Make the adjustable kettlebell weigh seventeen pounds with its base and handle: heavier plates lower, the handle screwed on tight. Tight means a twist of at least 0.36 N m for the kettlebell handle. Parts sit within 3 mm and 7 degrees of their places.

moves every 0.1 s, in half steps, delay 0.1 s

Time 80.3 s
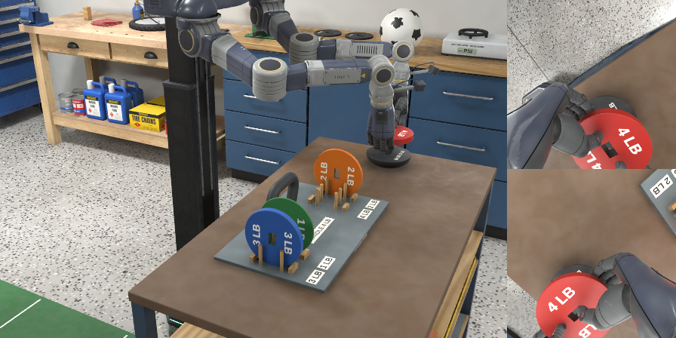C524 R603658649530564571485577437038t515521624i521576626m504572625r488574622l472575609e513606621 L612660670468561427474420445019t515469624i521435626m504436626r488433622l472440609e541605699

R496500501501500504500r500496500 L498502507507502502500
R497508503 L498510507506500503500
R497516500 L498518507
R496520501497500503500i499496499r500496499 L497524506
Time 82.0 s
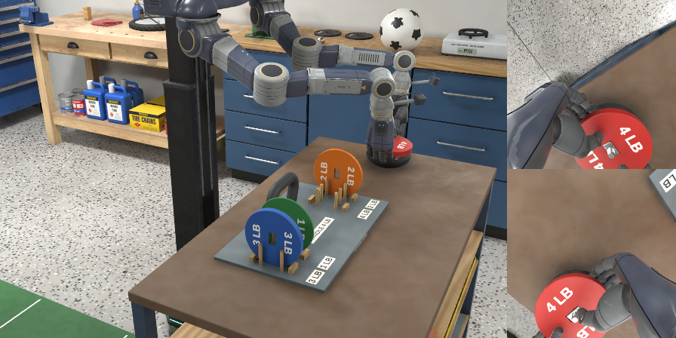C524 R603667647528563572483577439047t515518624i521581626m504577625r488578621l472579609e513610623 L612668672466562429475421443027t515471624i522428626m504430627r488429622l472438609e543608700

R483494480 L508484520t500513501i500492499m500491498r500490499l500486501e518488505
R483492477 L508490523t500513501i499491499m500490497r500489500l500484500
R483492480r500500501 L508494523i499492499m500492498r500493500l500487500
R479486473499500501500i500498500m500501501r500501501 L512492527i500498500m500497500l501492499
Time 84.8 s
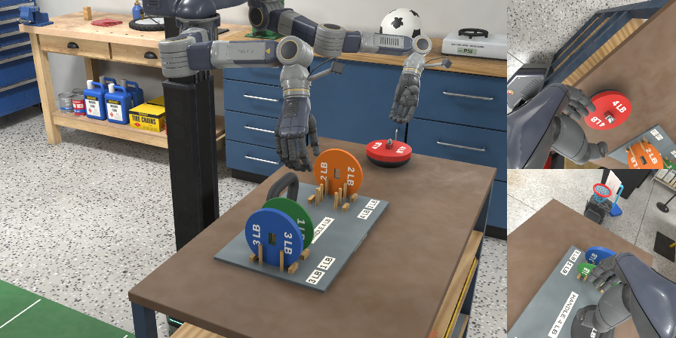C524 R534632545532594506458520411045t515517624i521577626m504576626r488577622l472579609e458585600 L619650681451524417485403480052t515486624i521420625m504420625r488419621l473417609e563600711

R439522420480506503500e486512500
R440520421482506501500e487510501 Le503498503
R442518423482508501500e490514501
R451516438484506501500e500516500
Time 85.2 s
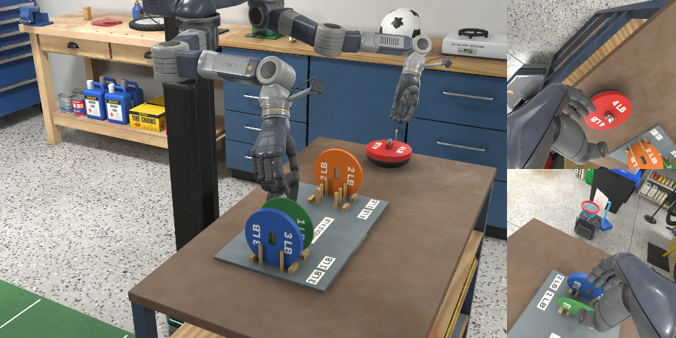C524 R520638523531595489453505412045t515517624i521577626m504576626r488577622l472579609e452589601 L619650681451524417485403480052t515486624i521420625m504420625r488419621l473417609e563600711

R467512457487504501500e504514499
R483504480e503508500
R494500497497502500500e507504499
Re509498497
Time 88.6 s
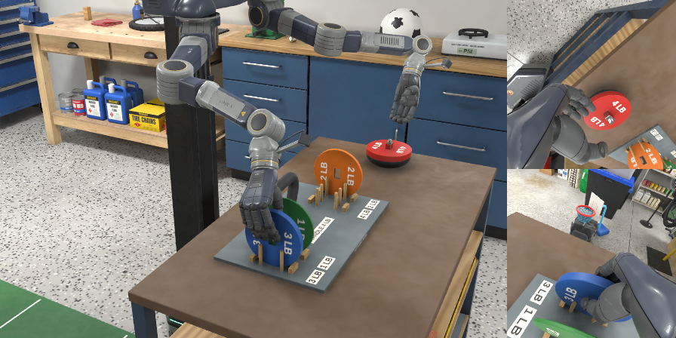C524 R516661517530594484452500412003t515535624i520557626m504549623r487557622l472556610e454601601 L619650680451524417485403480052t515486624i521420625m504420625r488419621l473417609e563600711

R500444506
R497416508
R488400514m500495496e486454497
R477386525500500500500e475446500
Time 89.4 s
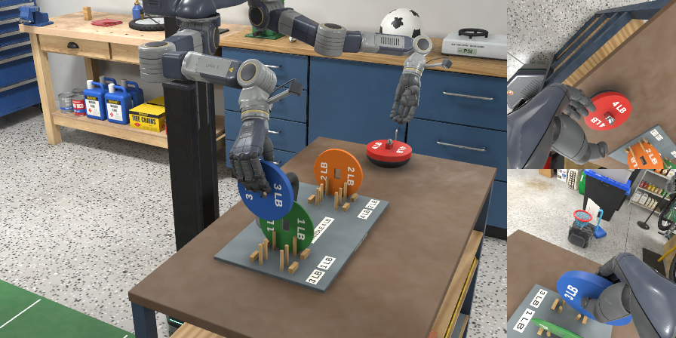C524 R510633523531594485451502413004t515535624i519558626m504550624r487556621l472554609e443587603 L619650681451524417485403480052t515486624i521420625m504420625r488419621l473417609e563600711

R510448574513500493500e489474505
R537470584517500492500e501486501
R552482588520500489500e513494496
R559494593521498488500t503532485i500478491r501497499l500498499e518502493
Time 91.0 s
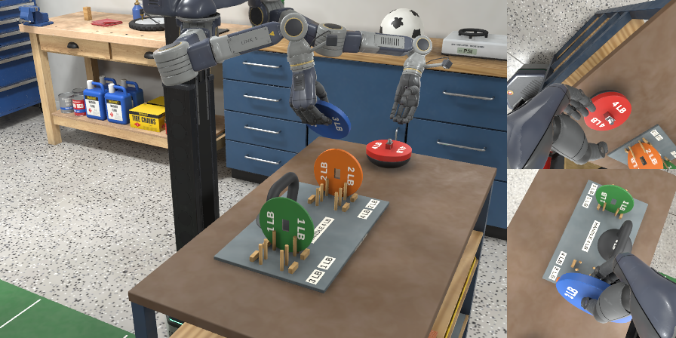C524 R553624601559573534462562432004t514535624i522558626m504550624r488557622l473554609e459590600 L620650681451524417485403480052t515486624i521420625m504420625r488419621l473417609e563600711

R564514580520498489500e559530501
R567522575520498489500e559530504
R567528572520500489500t506532485l501499500e556534506
R570530572520500489500e561536511
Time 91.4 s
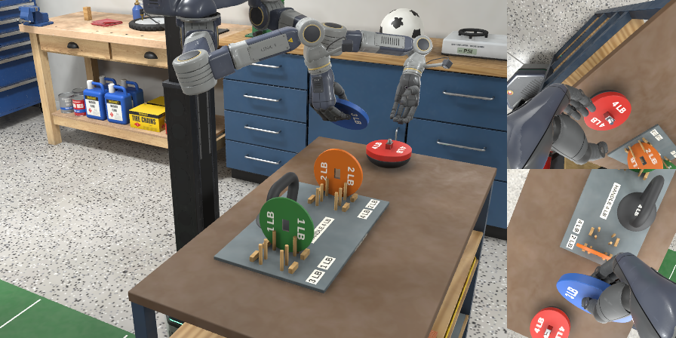C524 R568629618564562545468575442004t514536624i522558626m504550624r488557622l473556609e471597601 L620650681451524417485403480052t515486624i521420625m504420625r488419621l473417609e563599711

R570528572519500490500e558534514
R570528572517500489500e559534518
R570528572519500488500e558536522
R568530573520500489500e559536526
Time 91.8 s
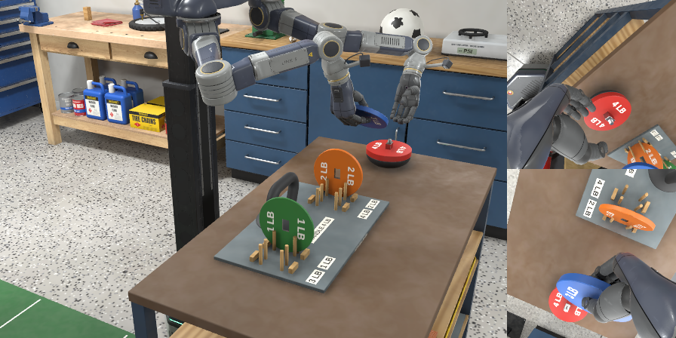C524 R583636632568552552473583451004t514536624i522558626m504551624r488558622l473556610e481603604 L620650681451524417485403480052t515486624i521420625m504420625r488419621l473417609e563599711

R568528570519500490500e559534529
R567526569517500489500t507531484l500498499e556534532
R563524565517500489500e552530533
R545516549514500492500e538522527
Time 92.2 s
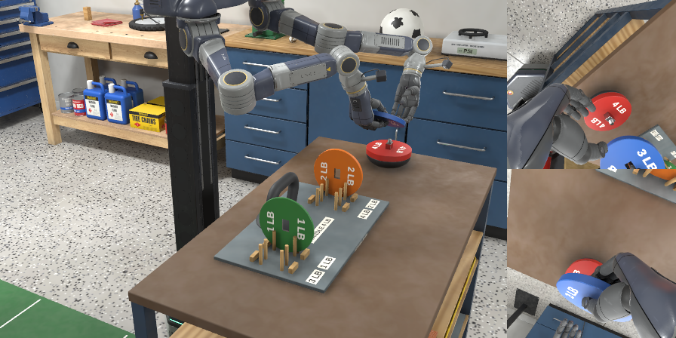C524 R599644648571539558480591463004t515536624i522559627m504551624r488558622l473556610e493611610 L620650681451524417485403480052t515486624i521420625m504420625r488419621l473417609e563599711

R525506531509500494500t507531485i497474488e524512519
R508496514e511504509
Re507500504
hold
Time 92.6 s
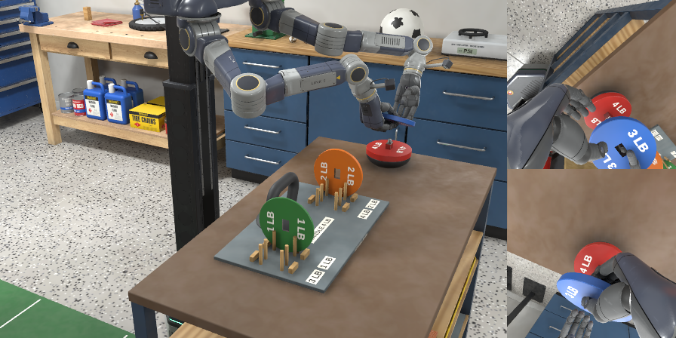C524 R606647656573533560483594469004t515536624i522559627m504551624r488558622l472556609e499615614 L620650681451524417485403480052t515486624i521420625m504420625r488419621l473417609e563599711

R497492500
hold
L496498501t500496500i500504500m500504500r500504500l500504500
L490506493501502501500t500495500i500505500m500505500r500505500l500505500
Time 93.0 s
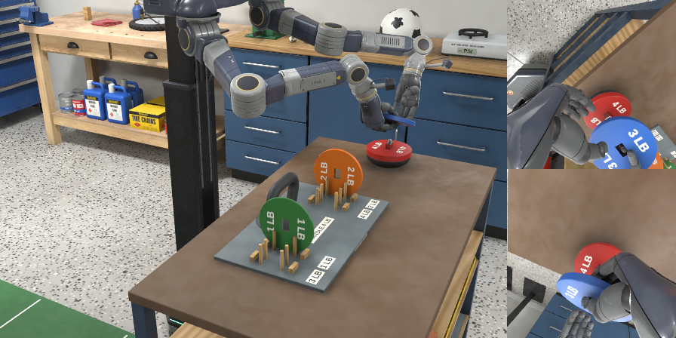C524 R606647655573533560483594469004t515536624i522559627m504551624r488558622l472556609e499615614 L620650681451524417485403480051t515486624i521420625m504420625r488419621l473418609e563599711

L485514481504502504500t500495500i500505500m500505500r500505500l500505500
L479520470507502504500t500496500i500505500m500505500r500505500l500505500
R496492501503500500500 L475520463507504504500t500496500i500505500m500505500r500505500l500505500
L476508464t500496500i500505500m500505500r500505500l500505500
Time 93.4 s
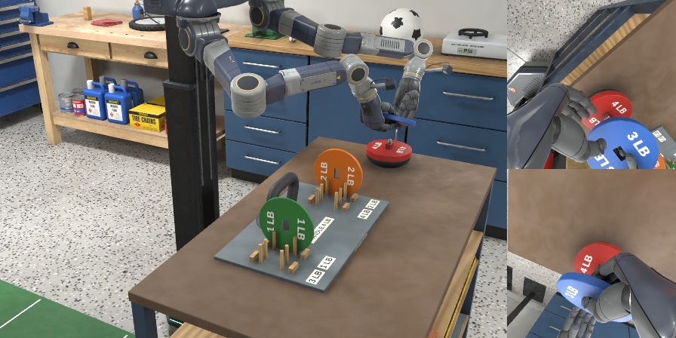C524 R606647656573533560483594469004t515536624i522559627m504551624r488558622l472556609e499615614 L617654676448526418488403477039t515480625i521427625m504427625r488426622l473425609e561601710

Rt508531485i497473487 L481494474t500496500i500505500m500505500r500505500l500505500
R496494501501500499500 L485488484t499496500i500505500m500505500r500505500l500505500
L490490490t499495500i500505500m500505500r500505500l500505500
R496492501 L493494496500500500500t500495500i500505500m500505500r500505500l500505500
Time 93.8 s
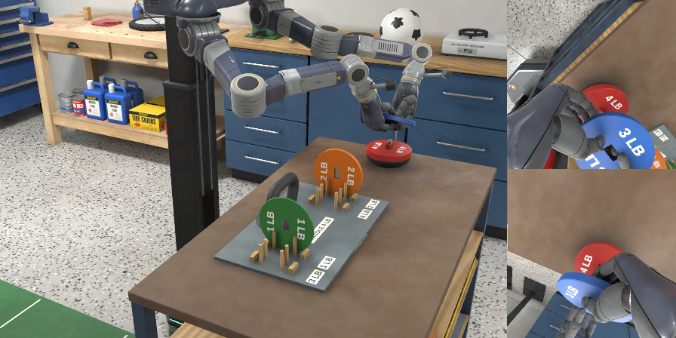C524 R606647655573532561484594470003t516537624i521559627m504551624r488558622l472556609e499615614 L614654670447526419489404476028t515476625i521433625m504433625r488432621l472431609e559601708

L496496501t500495500i500505500m500505500r500505500l500505500
Lt500495500i500505500m500505500r500505500l500505500
Lt500499500i499500500m500505500r500505500l500505500
Li500499500m500505500r500501500l500505500
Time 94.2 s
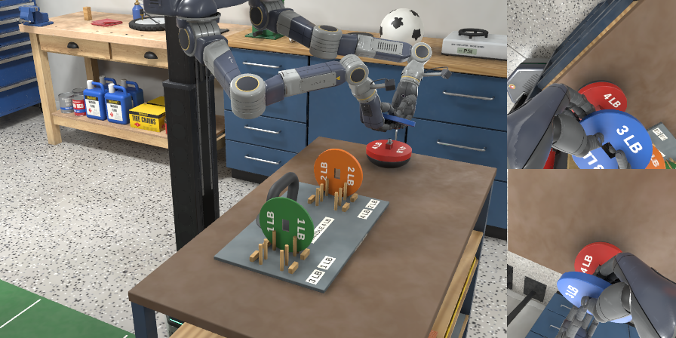C524 R606647655573532561484594470003t516537624i521560627m504551624r488558622l473556609e498615614 L613653669447526419489404476019t515472625i521438626m504439625r488438622l472437609e559600708

Lt500496499i500502499m500501500r500501500l500505500
Rt507530485m500492496l499500500 Lt501490498i500506499m500500499r500502499
Lt501485496i500508498m500502498
Lt501483495i499508498m500504498r500503499
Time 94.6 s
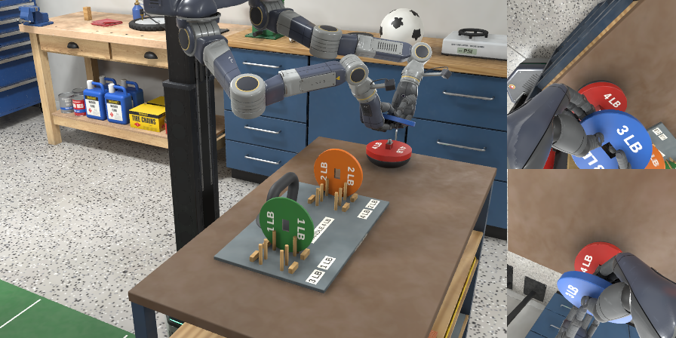C524 R606647655573532561484594470003t516537624i521560627m504551624r488558622l472556609e499615614 L613653669447526419489404476017t515472625i521438625m504440626r487439622l472443609e559600708

hold
Rm501491494l500499500 Li499508498
L494498503
hold
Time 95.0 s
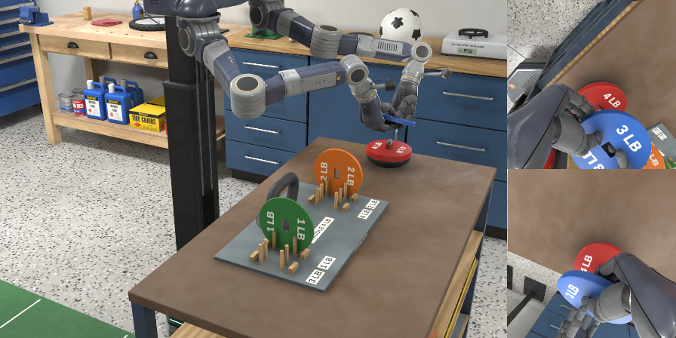C524 R606647655573532561484594470003t516537624i521560627m503551624r488558622l472556609e498615614 L613653669447526419489403477015t515470624i521439625m504441625r487439622l472443609e559600708

hold
hold
R497490506500500500500t503515495i499485495m501495498r500497499
R500484508t501500500i500499500m500499500r500499500l501500500
R500480508t500498500i500501500m500501500r500501500l500502500
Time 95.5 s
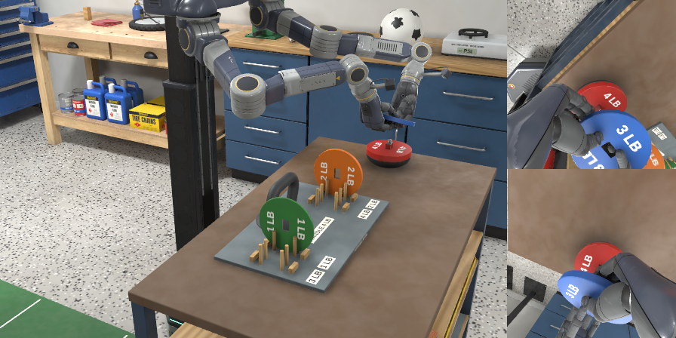C524 R606647655573532560484594470004t516538624i521561627m502552625r487558622l472556610e499615614 L613653669447526419489403476015t515470624i521439626m504441625r487439622l472443609e559600708

R498480507t500496500i500501499m500501499r501502499l500502500 L494496500501500499500
R497486506499496501500t499495500i500499498m500501498r501502499l500502500 L494498500503500497500
R497492503497494503500t499492500i499499498m500506498r501504499l501505499 L494500500504500496500
R496498499497492506500t499486501i499504497m501513498r501510499l501514499 L494502500506500494500
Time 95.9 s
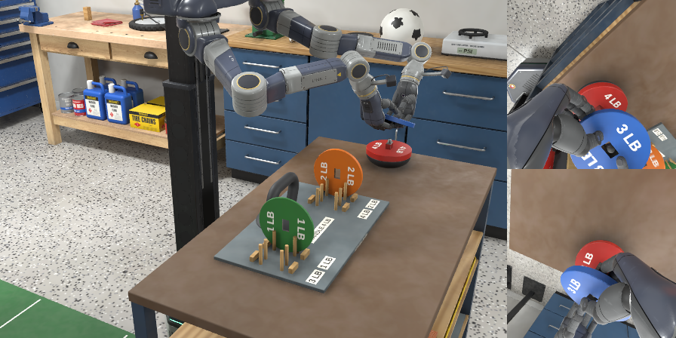C524 R607645656571534562484593468020t516532623i521573627m501562626r487567623l472564610e500613615 L613654669448527419488404475015t515469624i520438626m504441625r487440621l472443609e558601707

R496500496496490507500t499489501m502513498r501510498l501513499 L494502503507498493500
R494502491493488510500i500497497m502511498l501509499 L496502504509498492500
R492506489491488511500i500493498m503506498r500502498l502507498 L497502506510498490500t500488497i500509497m500505498r501504499
R492508489490486513500i501492499r500499500l500501500 L496504504511498489500
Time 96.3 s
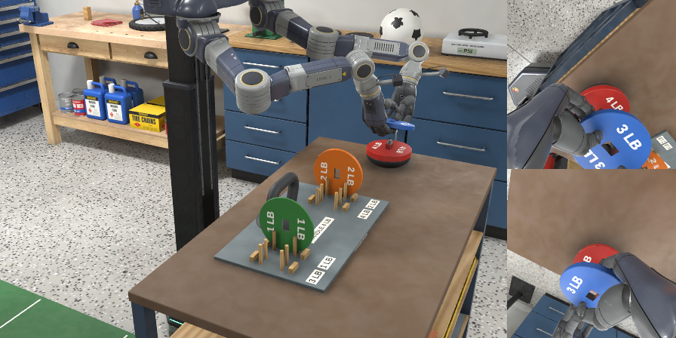C524 R606647654564540566481591463043t515522624i521579625m504579624r488578621l473578609e502611615 L613656670451535420483406469013t515467624i521439626m504440626r487438622l472443609e555601705

R493512490487482513500i501490499m502498499r499497500l500498500 L493504501511498489500
R493512490487482513500i500489499m501496500r499496501 L494504503511496489500
R492512489487484510500i500489499m500495501l500496501 L496504504511496489500
R492512489487484510500i500489499m499496502l500496501e523478509 L494504506511498489500
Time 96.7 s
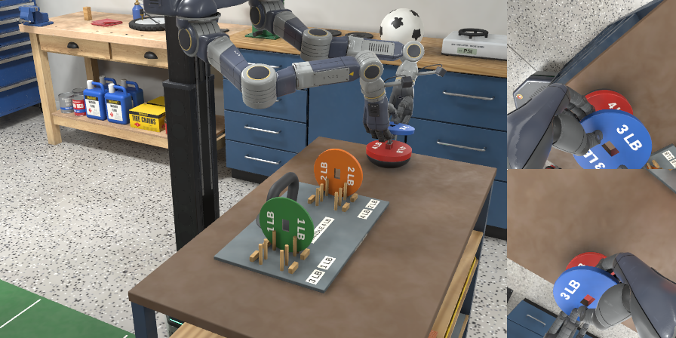C524 R605651652551550570479586453039t515521624i521575625m506575624r487574622l473577609e507609617 L613658669456545422477411461014t515468624i521439625m504440626r488438623l472443609e549603702

R493514490486484511500i500490499 L494504506511498489500r500506498
R493512490486484508500m499498501r500499500l500497500 L496504504513498490500
R493512490487486507500i499492500 L496502504511498492500e489496494
R494510494487488507500 L494500503509498492500
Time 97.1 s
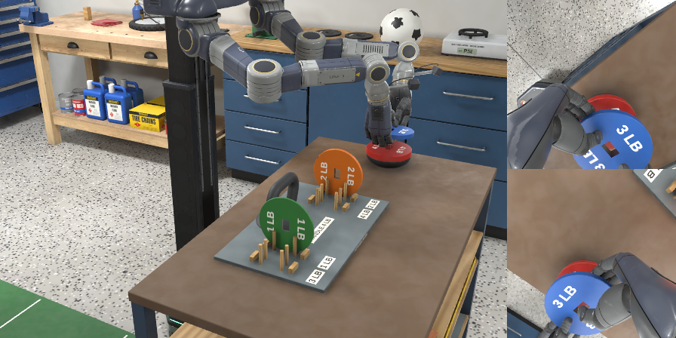C524 R604656649539559570481580444036t515521624i521572625m504572626r487573622l472575609e510606619 L613660670461554425472416454014t515468624i521438626m504440626r487438623l472443609e545604700

R493506496490490507500 L494500503509498492500
R496502499493494504500i500492499l501498500 L496500501m501506497r501508497
R496500499494496503500r501499500l501500500 L497498503506500497500
Rl500501500
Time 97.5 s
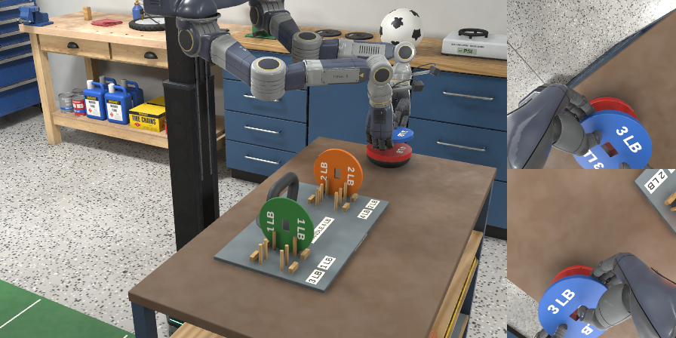C524 R603658648533564569481577439036t515521624i521572626m504572626r487574622l473573609e512605621 L612661670464558427469419451014t514468624i521439625m504440626r487437623l472443609e543604699

hold
Rr500498499l500501500
Ri500493498
Rr500498499
hold
Lt502489497
Ri500494499r500498500 L497494506
hold
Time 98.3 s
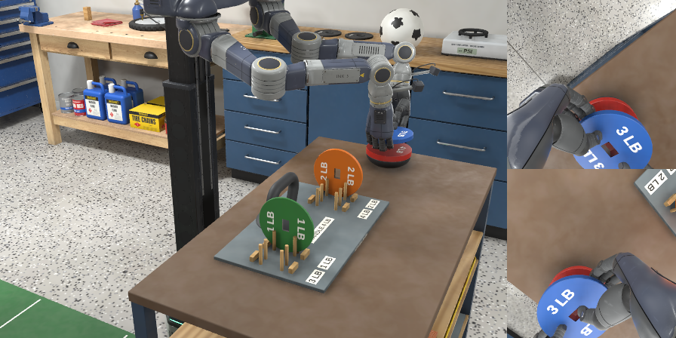C524 R603658648533564569481576438036t515521624i521571625m504572626r488574621l473574609e512605621 L612661670464558427469419450014t514468624i521439625m504440626r487438623l472443609e543604699

Rr500497500
hold
Ri500495499
R497496500499500501500r500498499 L497496503503500503500
R499498501503500506500 L500498503506500506500
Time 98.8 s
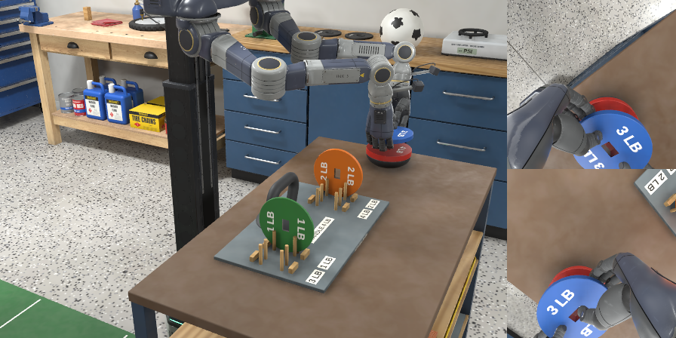C524 R603659648533564569481576438036t515521624i521572625m504572626r487573622l473574609e512605621 L612661670463558427470419450014t514468624i521439625m504440626r487438623l472443609e543604699

R499504501506500509500 L501504504507500507500
R500512503504500507500 L500510506507500507500
R499514501503500506500i499495499 L499514504507500504500
R496510501r500497499 L499512504504500501500
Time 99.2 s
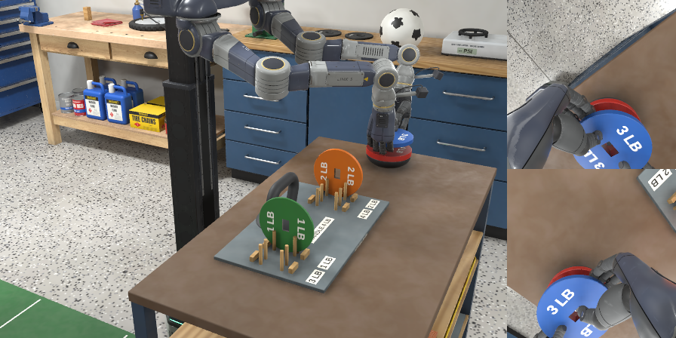C524 R604662648529563572477578442036t515521624i521572625m504572626r487573621l473574609e515606624 L613664670460559430474419447014t514468624i521439625m504440626r487438623l472443609e547605701

R496504501 L496506504
R496500501 L496500504
Lt503489497i500508498r501508496
R496494501
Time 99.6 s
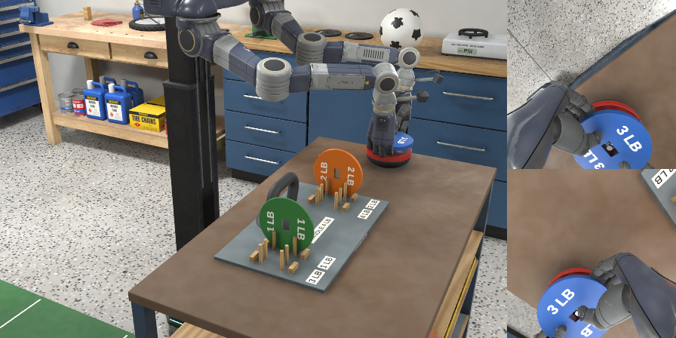C524 R604663648529563572477578442036t515521624i521572625m504572626r487573621l473574609e515607624 L613665670460559430474419447014t515468624i521439625m504440626r487439623l472443609e547606701

hold
R494494500i500494500
R493494498r501498500 Lr501506497
R490494493m500501499
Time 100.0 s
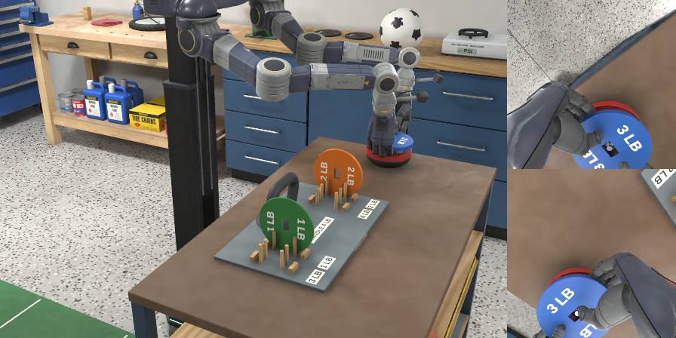C524 R603663648529563572477578442036t515521624i521573626m504572626r487572621l473574609e515607624 L613665670460559430474419447014t516468624i522439626m504440625r488439622l472443609e547606701

R487492484i500493499
R485492479r500499500 L497496506
R483494477
R486494483i500493498m500498500 Lt501489497r500505498
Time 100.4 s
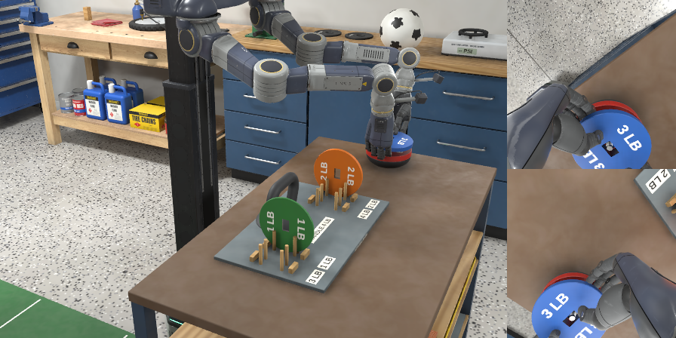C524 R601663644530563572476578442037t515521624i521572626m504575625r488572621l473574609e513607622 L613665670460559430474419447013t516468624i522440626m505441625r488440621l472443609e547606701

R489498491i500498499r500501500 Lt500489497i499508497m500507497l500501500
R493500496i500504500
Ri500506501
R496500501
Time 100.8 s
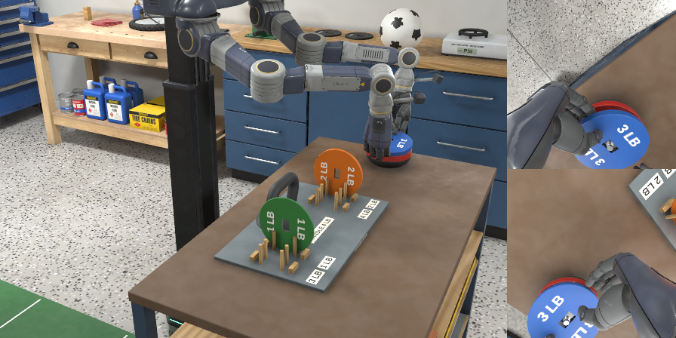C524 R600663642529563572477578442034t515521624i521569625m504572625r488572621l473574609e512607621 L613665670460559430474420447011t515467624i521441625m504441625r488439621l472444609e547606701

hold
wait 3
R499500501
hold
hold
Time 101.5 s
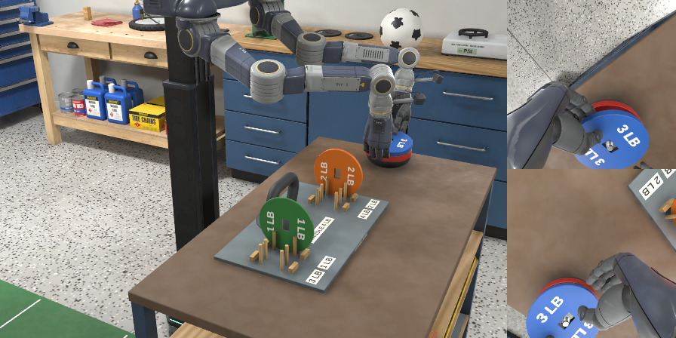C524 R600663642529563572476578442036t515521624i521572625m504572625r488572621l473574609e512607621 L613665670460559430474420447011t515467624i521440625m504441625r488439621l472444609e547606701

hold
R486480488496500501500t500503500i500499500r500497500l500497500e494484491 L499492504t501495499i500504499m500503499r500503499
R475460474493502501500t501513498i500494499m500497500e485472479 L500488506t500501500i500501500m500501500r500501500
R462440458489504503500t500504499i500498500m500499500 L501486510t500502500i500499500m500499500r500499500l500498500
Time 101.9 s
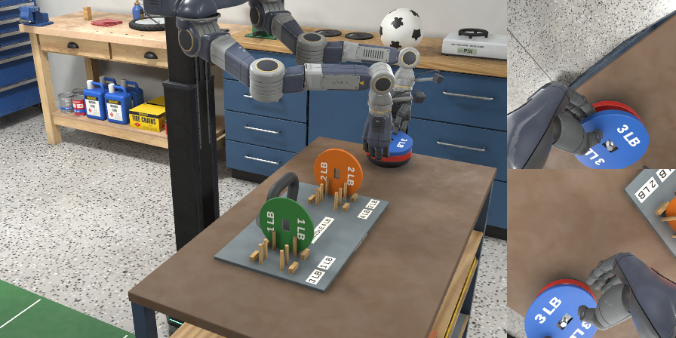C524 R598659638529565570476576440030t515526624i521570625m504571625r488570621l473572609e510604618 L613665670460559430474419447013t515467624i521439626m504440626r487438622l472444609e547605701

R454428447487502504500t501512497i500493499m500496499 L504484516t500503500i500498499m500498499r500498499l500497500
R450426440484502504500t500496501i500500501m500499500 L507486521t500504500i500497499m500497499r500497499l500495500
R447432437484504504500 L510490524t500508500i500494499m500493499r501496499l499489500
R442450431483504505500m500500501e459460473 L510494524t500511500i499490499m500490498r501490499l500487501
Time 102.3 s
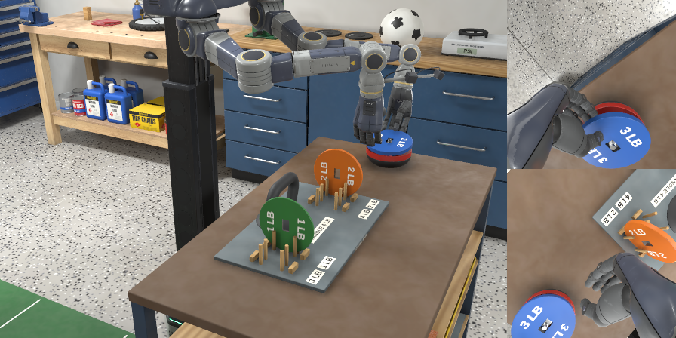C524 R587644624529573561472568432025t515528624i521568626m504569625r488569621l473572609e501596611 L614663674460560430474420446026t515472624i521431626m504430627r488434621l472438609e548605702

R437468424483504505500i500501500 L511492526i499491499m500492497r500491500l499486500
R436476420482504507500 L515486533i500495500m500496499l501491500
R436478420480504505500t500499500 L521476538500498500500i500500501
R436478420480504505500e454476481 L528462551500492497500m500502501
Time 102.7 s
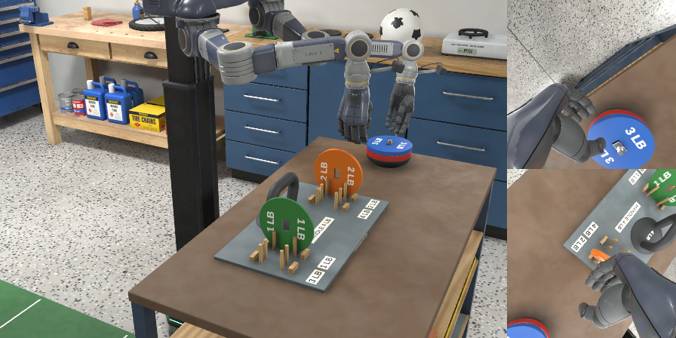C524 R574639606528582549467556424028t515526624i521569626m504569625r488569621l473572609e490590605 L618660680461560430474420446041t515481624i521424625m504424625r488425621l472424610e552604704

R436478420480504505500e455474485 L532450558501490496500
R435478421480504505500e455474488 L529454553501490496500
R435478421479504507500 L522466540501492496500
R436478420480504508500 L510482521500496497500
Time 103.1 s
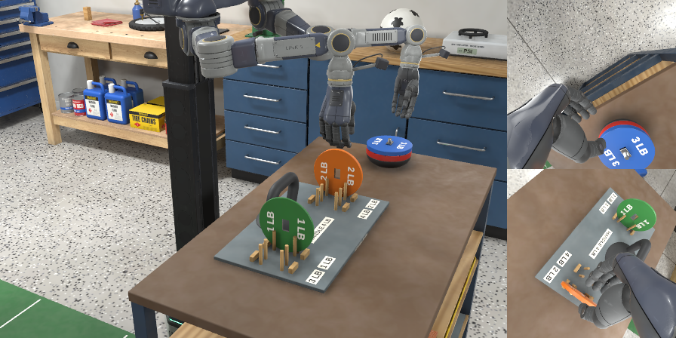C524 R561635589526589537463545418029t515525624i521569626m504569625r488569621l473572609e481586602 L624651690467561428476421444041t515481624i521425626m504426625r488425621l472424610e555601705

R435482418482504507500 L501494507
R435494418480504505500e459488495
R436504420480504505500e463490497
R435508421480506505500e465494498
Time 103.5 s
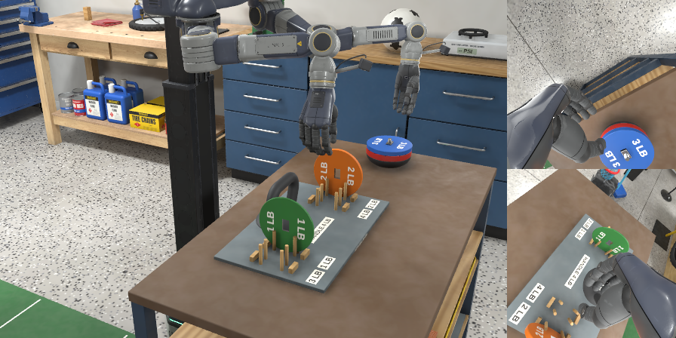C524 R546634567522595521458529414029t515525624i521569626m504569625r488569621l473572609e469582600 L625650691469562428475421444041t515481624i521425626m504426625r488425621l472424610e556600705

R435510421479506507500
R436510420479504507500 L500498503
R436510420480504505500
R435510418479504504500e475506500
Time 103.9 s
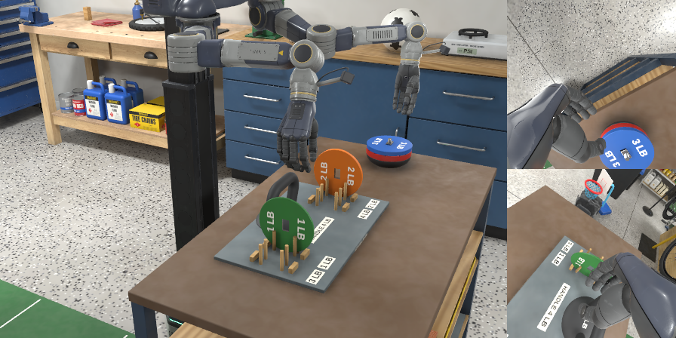C524 R532636548518598505454513412029t515525624i521569626m504569625r488569621l473572609e461583600 L625650691469562428476421444041t515481624i521425626m504426625r488425621l472424610e556600705

R436510423479504504500e476502501
R449508438483504505500e487504501
R464506457487504504500
R482502479
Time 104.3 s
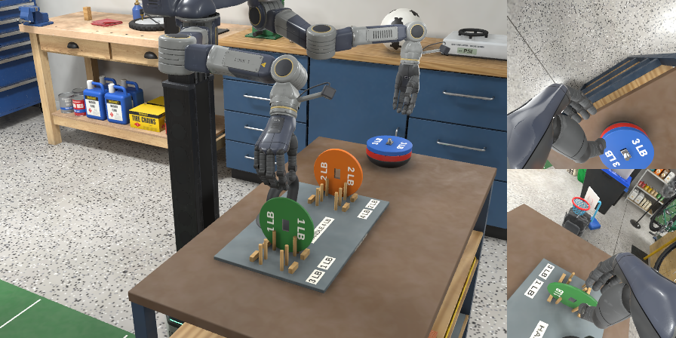C524 R520639533515599493452501412029t515525624i521569626m504569625r488569621l473572609e457584600 L625650691469562428475421444041t515481624i521425626m504426625r488425621l472424610e556600705

hold
hold
hold
hold
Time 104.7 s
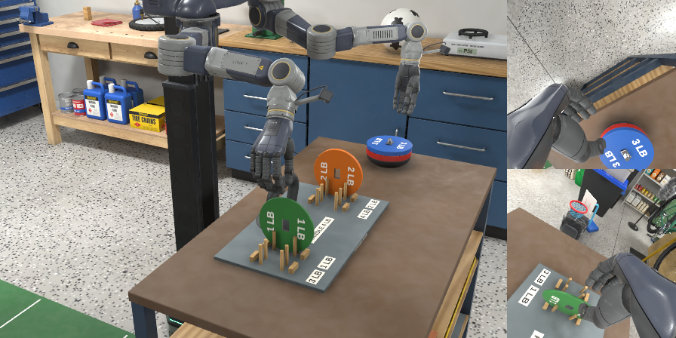C524 R520639532515598492451500413029t515525624i521569626m504569625r488569621l473572609e456584600 L625650691469562428475421444041t515481624i521425626m504426625r488425621l472424610e556600705

hold
L500502503
R501496504 L501502501
hold
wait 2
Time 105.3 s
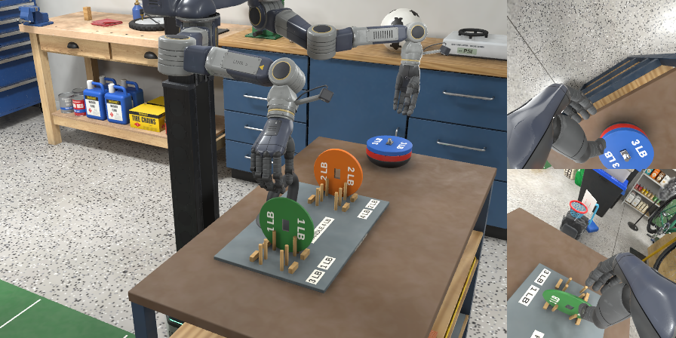C524 R520639532515598492451500413029t515525624i521569626m504569625r488569621l473572609e457584600 L625650691469562428476421444041t515481624i521425626m504426625r488425621l472424610e556600706

R497508503t500505500i500494500m500495500r500495500l500495500
R496518504
R496532504i500494500m500495500r500495500l500495500
R496540504t500504500i500494500m500495500r500495500l500495500
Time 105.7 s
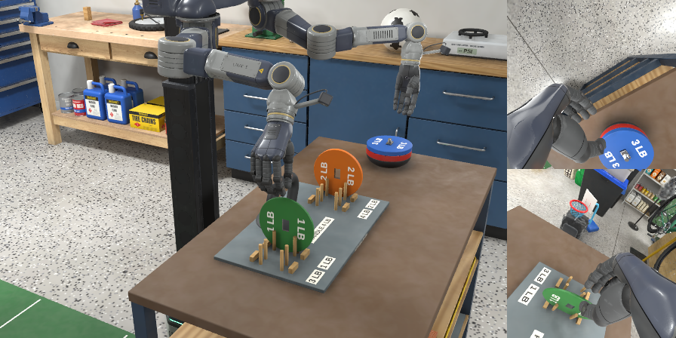C524 R520643532515598492451500413019t515530624i521563626m504564625r488565621l473567609e456586600 L625650691469562428475421444041t515481624i521425626m504426625r488425621l472424610e556600706

R496536504t500504500i500494500m500495500r499495500l500495500
R499524504t500504500i500493500m500494500r500495500l500495500
R500512503t500504500i500493500m500494500r500495500l500494500e506500500
R500500503t500504500i500493499m500494499r500495500l500494500e506494500
